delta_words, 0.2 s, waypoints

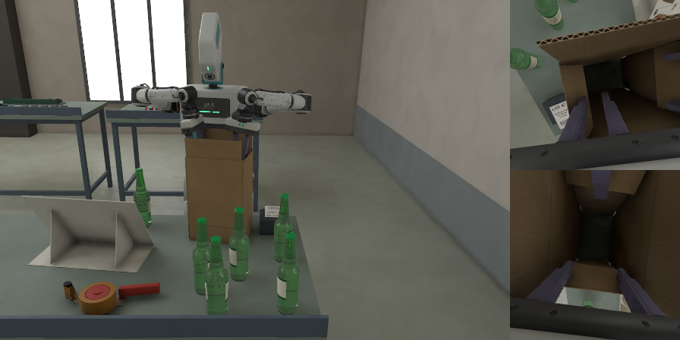R -224 508 1551, 14 99 -4, -24 0 -97, 88. L -64 509 1523, -15 99 -3, -96 -13 25, 29. Base. Camera 1592, 0 34 94, 100 -1 0

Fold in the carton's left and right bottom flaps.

R left 3 down 1 tipaway 0 L right 3 tipright 1 open 1 B500500500
